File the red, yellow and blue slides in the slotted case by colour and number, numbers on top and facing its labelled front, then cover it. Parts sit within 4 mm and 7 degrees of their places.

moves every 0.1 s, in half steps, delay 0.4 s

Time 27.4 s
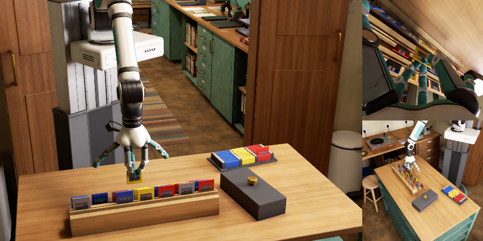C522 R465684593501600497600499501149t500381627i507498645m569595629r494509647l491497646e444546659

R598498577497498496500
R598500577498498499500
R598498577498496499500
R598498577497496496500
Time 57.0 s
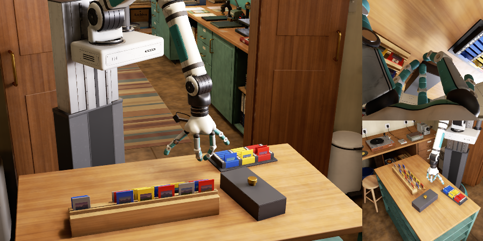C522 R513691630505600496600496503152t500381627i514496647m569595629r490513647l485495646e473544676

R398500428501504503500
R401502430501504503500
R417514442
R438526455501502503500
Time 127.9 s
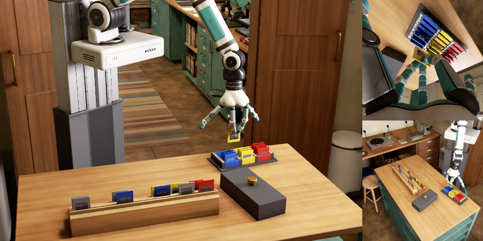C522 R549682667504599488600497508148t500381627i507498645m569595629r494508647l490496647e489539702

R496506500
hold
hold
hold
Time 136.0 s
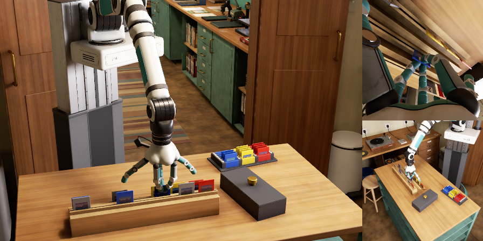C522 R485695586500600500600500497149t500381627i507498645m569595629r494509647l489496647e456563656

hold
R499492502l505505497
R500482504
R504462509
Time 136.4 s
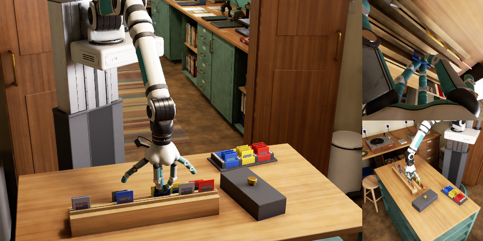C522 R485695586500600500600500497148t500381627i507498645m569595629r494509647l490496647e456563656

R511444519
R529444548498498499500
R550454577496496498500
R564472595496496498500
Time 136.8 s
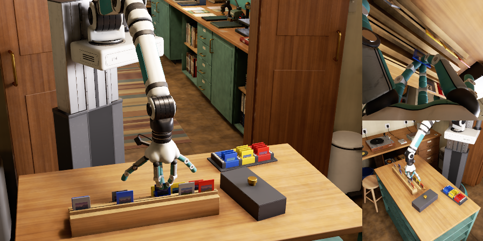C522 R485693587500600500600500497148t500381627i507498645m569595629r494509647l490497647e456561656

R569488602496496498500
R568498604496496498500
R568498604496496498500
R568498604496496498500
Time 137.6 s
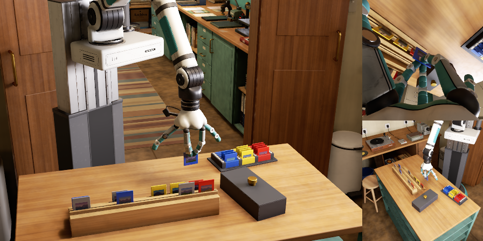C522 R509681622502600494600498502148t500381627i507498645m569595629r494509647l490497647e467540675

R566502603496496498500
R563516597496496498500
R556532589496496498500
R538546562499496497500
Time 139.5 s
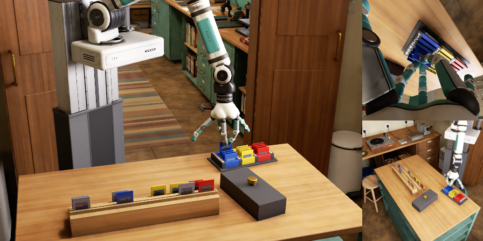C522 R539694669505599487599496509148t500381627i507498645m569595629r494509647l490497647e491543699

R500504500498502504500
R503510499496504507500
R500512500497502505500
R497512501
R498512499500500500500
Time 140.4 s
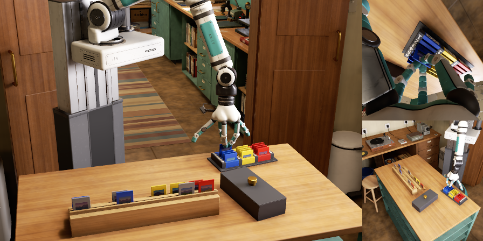C522 R540697668502599486600500508148t500381627i507498645m569595629r494509647l490497647e493546700

hold
Ri503499500r498502500l497499500
hold
Rr498502500
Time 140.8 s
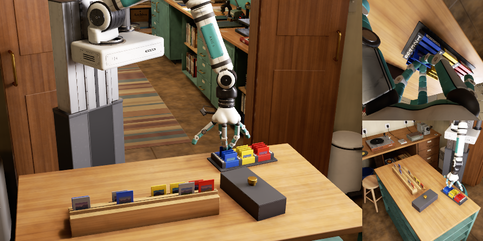C522 R540699668502599486600500508148t500381627i507498645m569595629r494509647l490497647e494548699

Ri503499500r498502500l497499500
Ri503499501r498502500l497499500
Ri504499502
hold
hold
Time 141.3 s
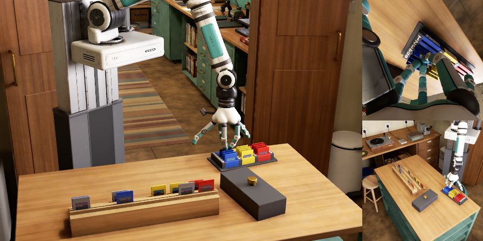C522 R540699668502599486600500508150t500381627i509497645m569595629r493511647l488496647e494548699

hold
R497494501
R496486498
R490472488
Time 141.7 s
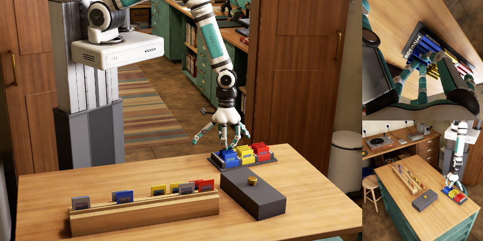C522 R540699668502599486600500508152t500381627i513496646m569595629r491513647l485495647e494548699

R483462471502502501500
R468460439504504500500
R456466410507504499500
R448478395507506499500
R443490391506506501500
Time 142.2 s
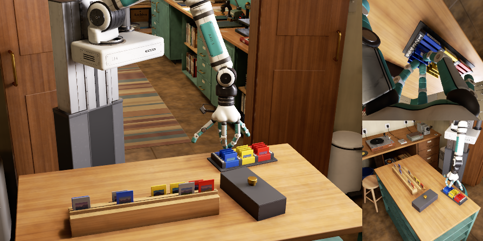C522 R539696667502599486600500508152t500381627i513496646m569595629r491513647l485495647e492546699

R442498390508506502500
R444498389506506501500
R444498389506506501500
R445504391506504501500
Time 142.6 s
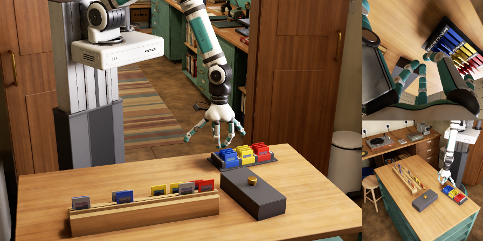C522 R531689650501600490600499504152t500381627i513496646m569595629r491513647l485495647e484542689

R450518405506504501500
R460534424504504500500
R475546456
R490550484
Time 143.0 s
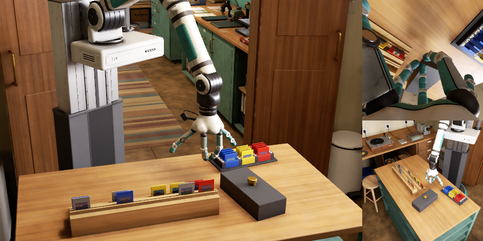C522 R519689625500600496600500500152t500381627i513496646m569595629r491513647l485495647e475548676

R498538499
R499520502
R499506502
hold
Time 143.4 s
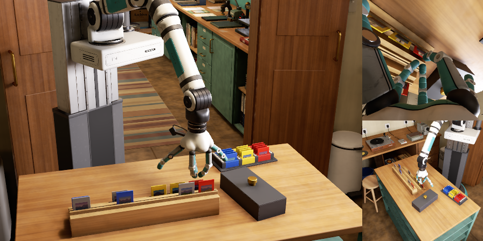C522 R511696608500600501600500498152t500381627i513496646m569595629r491513647l485495647e471559665

hold
hold
hold
R499498502
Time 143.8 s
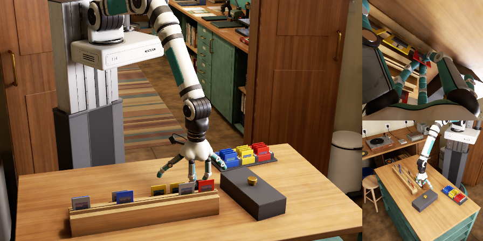C522 R511702607500600500600500498152t500381627i513496646m569595629r491513647l485495647e472564664

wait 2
Ri497501500r502498500l503501500
hold
Ri496501499r502498500
Ri495501498r502497500l503501499
Ri495501498l504501499
Ri495501498r502497499l504501499
Ri495502498r502496498l504501499
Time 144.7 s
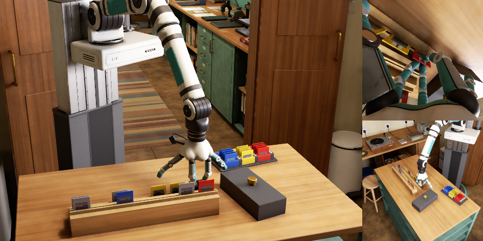C522 R511702608500600500600500498151t500381627i512497647m569595629r492512647l486496647e472564664

Ri495502497r502496498l505502498
Ri494502496l506502497
Rr502495498l506503497
Ri494502496
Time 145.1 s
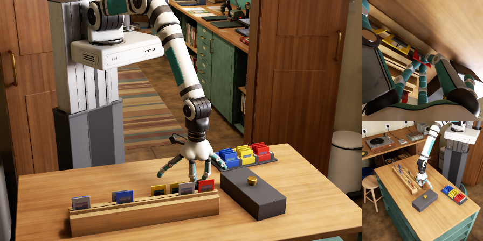C522 R511702608500600500600500498149t500381627i507498645m569595629r494510647l490496647e472564664

Rr502494498
Rl506504496
R499492502r503495497
R499482502
R503462508
R511444519r503494497
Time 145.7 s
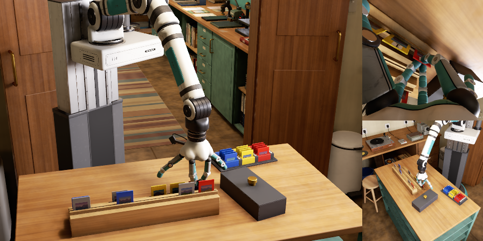C522 R511702608500600500600500498148t500381627i507498645m569595629r494509647l490497647e472564664

R532432543498498499500
R553432572496496498500
R567442590496496498500
R572458597496496498500
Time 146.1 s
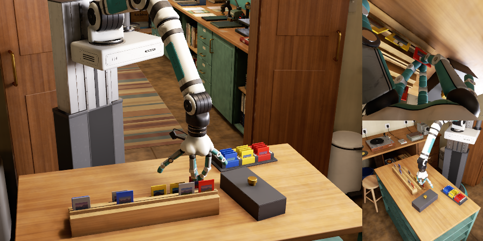C522 R512696609500600499600500498148t500381627i507498645m569595629r495509647l491497647e471560665

R573478600496496498500
R572492597496496498500
R572498597496496498500
R572500597496496498500
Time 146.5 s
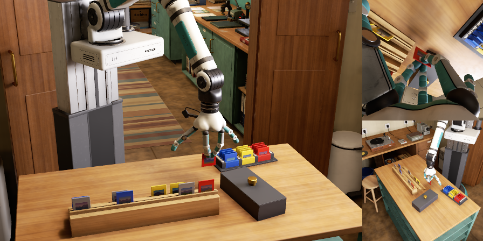C522 R524683625501600497600499500148t500381627i507498645m569595629r495509647l491497647e475547676

R573498600496496498500
R571498599496496498500
R572500597495494497500
R570504596
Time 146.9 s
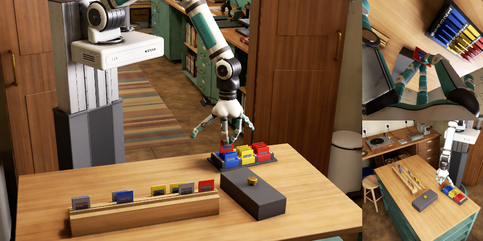C522 R541682647502600493600498503148t500381627i507498645m569595629r495509647l491497647e483542689

R567516593497496496500
R561530583497496496500
R541544557
R519548530498498499500
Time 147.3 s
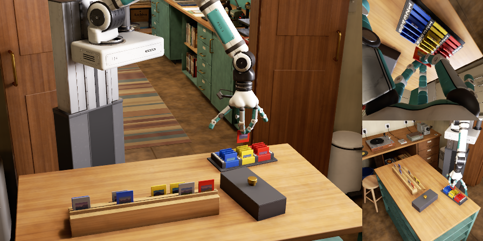C522 R559682672504599489600497507148t500381627i507498645m569595629r495509647l491497647e494544705

R504536509
R499518502
hold
R497500501501500498500
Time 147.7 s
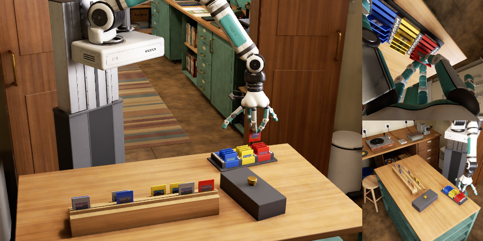C522 R569690685505599487600497509148t500381627i507498645m569595629r495509647l491497647e500550711

hold
hold
hold
hold
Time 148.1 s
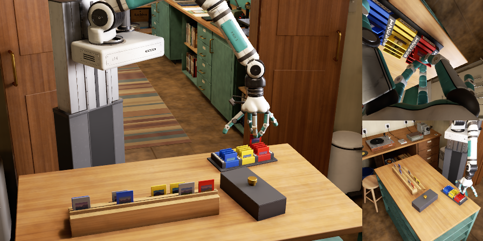C522 R569694685505599487599496509148t500381627i507498645m569595629r495509647l491497647e502554711

hold
R495496497
hold
hold
R497498501
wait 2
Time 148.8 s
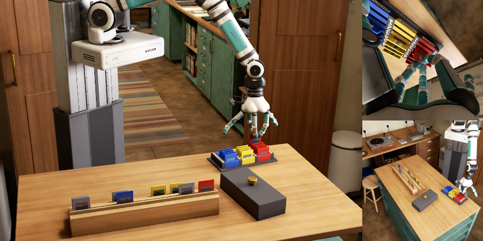C522 R569694685505599487599496509148t500381627i507498645m569595629r495509647l491497647e502554711

R498502499501502498500
R498508499502502496500
R496512498
R496514498
R498514499
R497512501
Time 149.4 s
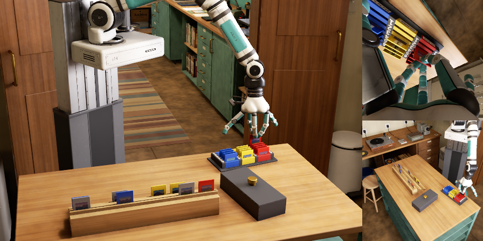C522 R569695685506599488600495509148t500381627i507498645m569595629r495509647l491497647e502555711

hold
R497500501
hold
hold
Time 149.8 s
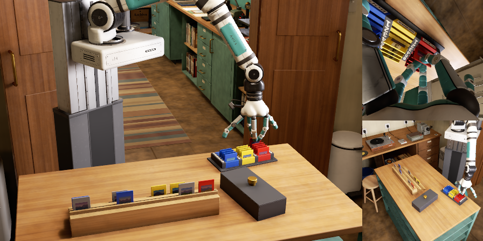C522 R569698685507599488599494508148t500381627i507498645m569595629r495509647l491497647e503557710

Ri503499500r498502500l497499500
hold
Rr498502500l497499500
Ri503499500r498502500l497499500
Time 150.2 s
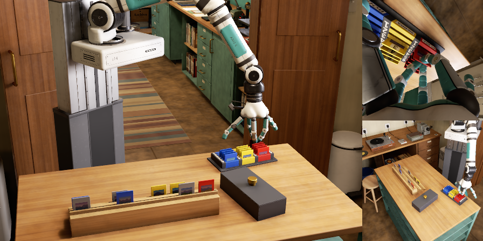C522 R569699685507599488599494508148t500381627i507498645m569595629r495509647l491497647e503558710

Rr498502500l497499500
Ri503499501r498502500l497499500
Ri502499502
hold
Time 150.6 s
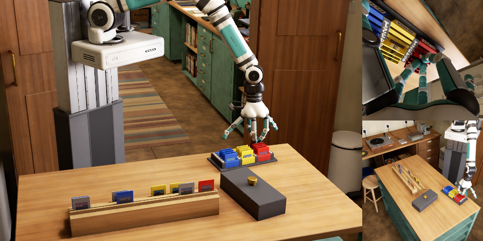C522 R569699685507599488599494508150t500381627i510497645m569595629r493511647l488496647e503558710

hold
R498492499
R496486498
R487472491
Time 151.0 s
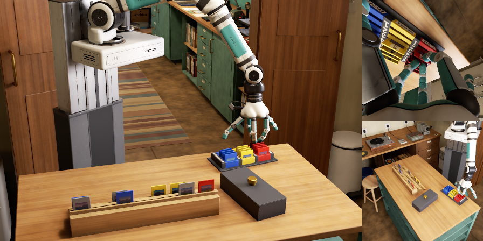C522 R569699685507599488599494508152t500381627i513496646m569595629r491513647l485495647e503558710

R473460477502502501500
R448458453
R424466430504502502500
R414478418504502502500
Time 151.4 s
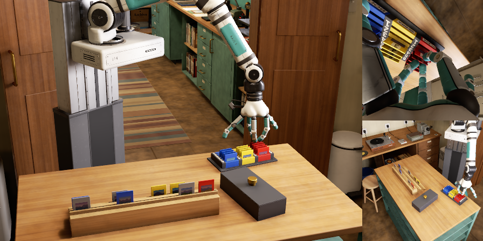C522 R569697685507599488599494509152t500381627i513496647m569595629r491513647l485495647e502557710

R411490414504504502500
R408496415504504502500
R407498414504504502500
R407498414504502502500
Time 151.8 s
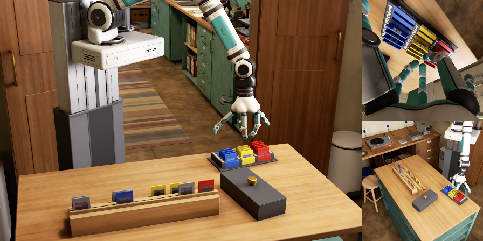C522 R554689670506599490600495507152t500381627i513496647m569595629r491513647l485495647e494546702

R408498415503502504500
R408498415503504504500
R408498415504504502500
R407498414504504502500
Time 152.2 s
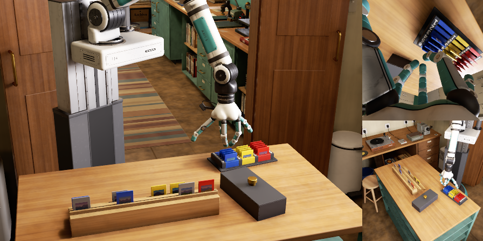C522 R534689651505600493600496504152t500381627i513496647m569595629r491513647l485495647e484543689

R407500414
R408500415501502503500
R411498414503504504500
R409498414503504504500
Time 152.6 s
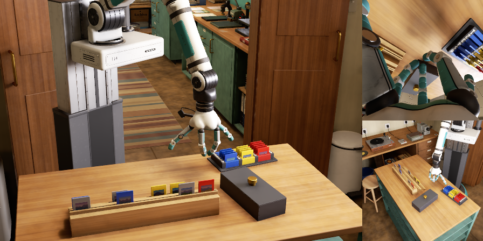C522 R514689631503600496600497501152t500381627i513496647m569595629r491513647l485495647e473543678

R410502416504504502500
R420518428
R437534443501502503500
R463546468
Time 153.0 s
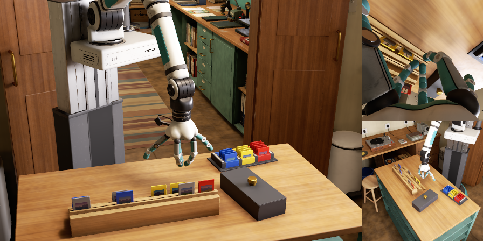C522 R495689612501600498600499499152t500381627i513496647m569595629r491513647l485495647e462546667

R486550488
R496538498
R499520502
R499506502
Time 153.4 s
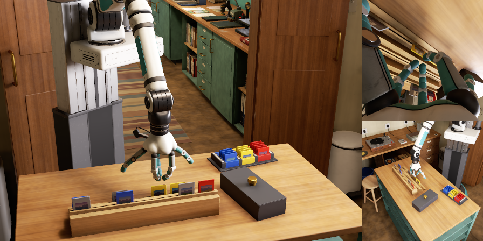C522 R481695599500600501600500498152t500381627i513496647m569595629r491513647l485495647e456552660

hold
hold
hold
hold
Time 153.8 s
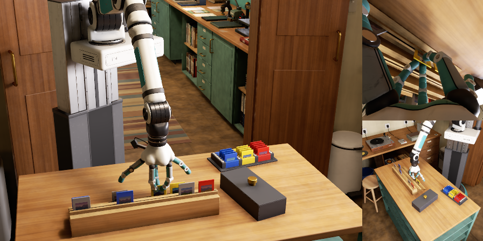C522 R480702598500600500600500498152t500381627i513496647m569595629r491513647l485495647e456559657

R503498504
hold
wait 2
Ri496501499r501497500l503501500
hold
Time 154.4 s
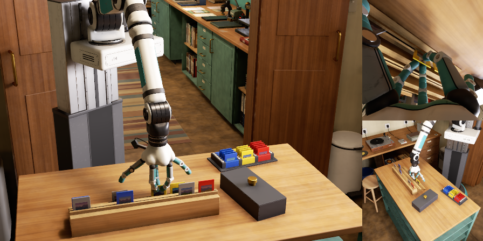C522 R481702599500600500600500498152t500381627i513496647m569595629r491513647l485495647e456559657

Ri496501499r502497500
Ri496501498r502497499l503501500
Ri496501498r503497499l503501500
Ri496502498r503496498
Ri496501499r503496498l504502499
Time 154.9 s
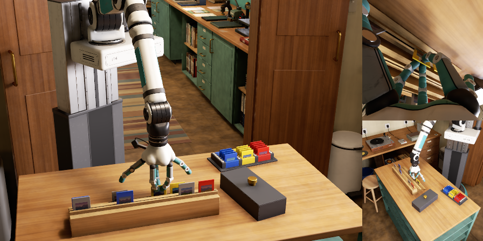C522 R481702599500600500600500498150t500381627i510497646m569595629r492511647l487495647e456559657

Rr503495497l504502498
Ri496502498r503495497l505502498
Ri494502497r503494497
Ri494503496
Rl506503496
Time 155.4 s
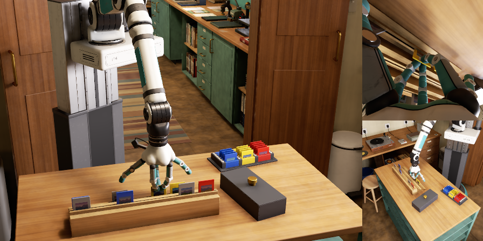C522 R481702599500600500600500498149t500381627i507497645m569595629r494509647l489496647e456559657

Rl506504497
R499492502
R501482503
R504462506
R512444515
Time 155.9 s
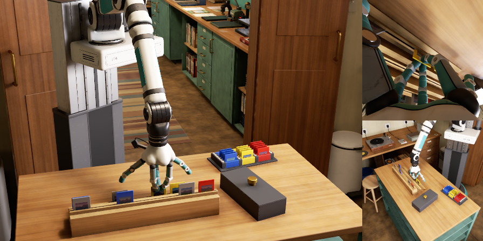C522 R481702599500600500600500498148t500381627i507498645m569595629r494509647l490496647e456559657

R534434540498498499500
R557434565
R573444582496496498500
R579458587496496498500
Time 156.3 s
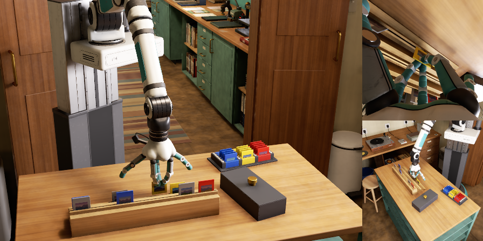C522 R482696600500600500600500498148t500381627i507498645m569595629r494509647l490497647e456556658

R580476590496496498500
R581490588496496498500
R581496588496496498500
R580498590496496498500
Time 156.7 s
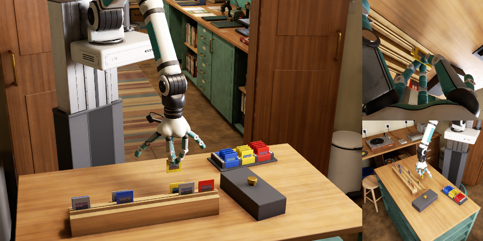C522 R495684614501600497600499500148t500381627i507498645m569595629r494509647l490497647e461542669

R580498590497496496500
R580498590497496496500
R581498588496496498500
R580500590496496498500
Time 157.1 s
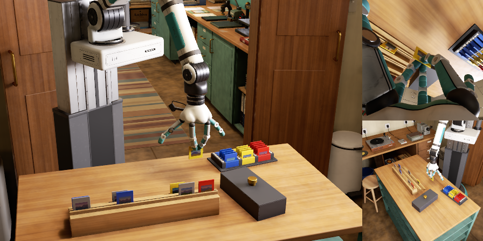C522 R513681634502600494600498503148t500381627i507498645m569595629r494509647l490497647e470537680

R578502589497496496500
R577504586497496496500
R575516583496496498500
R566532574
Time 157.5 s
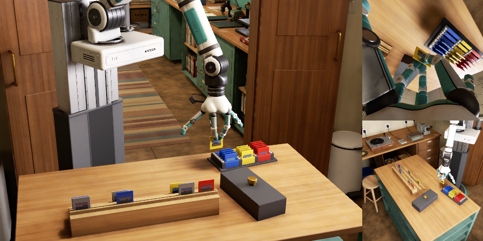C522 R534682657503599490600497506148t500381627i507498645m569595629r494509647l490497647e482536695

R544546549499498497500
R521548524499498497500
R505534507
R498516504
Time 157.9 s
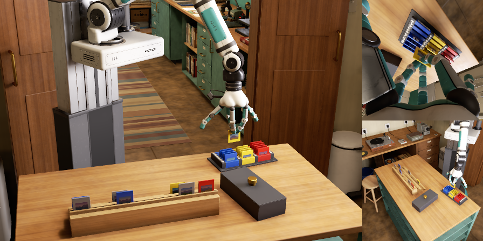C522 R549685673504599488600497509148t500381627i507498645m569595629r494509647l490497647e489539704

R497504501
hold
hold
hold
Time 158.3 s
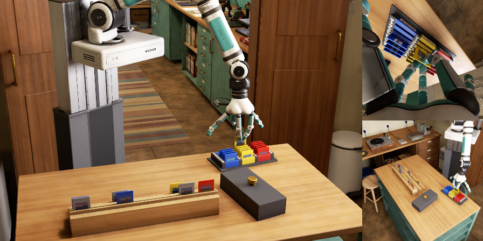C522 R554694678505599487600496509148t500381627i507498645m569595629r494509647l490497647e496547707

hold
hold
R496498498
R495498497
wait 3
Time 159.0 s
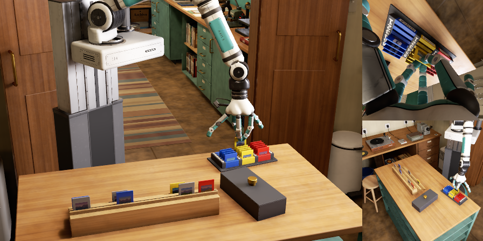C522 R554694679505599487599496509148t500381627i507498645m569595629r494509647l490497647e496547706

R497502501499500502500
R500508500498498504500
R500512500
R497512501500500500500
R497512501
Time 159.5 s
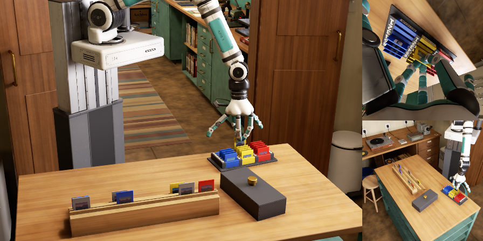C522 R554694678505599487599496509148t500381627i507498645m569595629r494509647l490497647e497548706

R498512499
R498508499
hold
hold
